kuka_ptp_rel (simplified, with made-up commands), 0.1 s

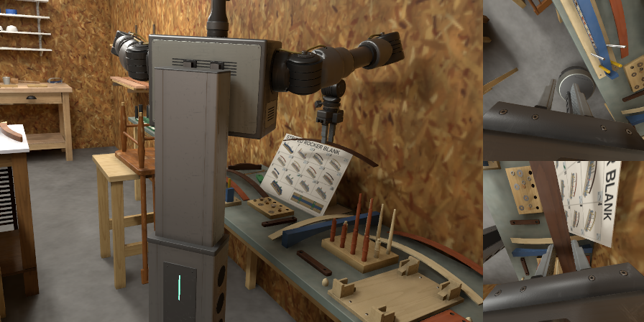R joints 107 39 -118 105 -71 9 -84, 519 -301 321, 0 0 -100, 85 -53 0, 31. L joints 101 46 -115 119 -71 -1 -17, 450 311 281, 0 0 -100, 4 -100 0, 30. Torso joints 895. Base. Camera -1122 -470 667, 92 29 -27, 32 -95 5

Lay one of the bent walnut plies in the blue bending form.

R: GRIP(21.6)
SET_base({forward 0.0, left 0.0, turn_left 3.58})
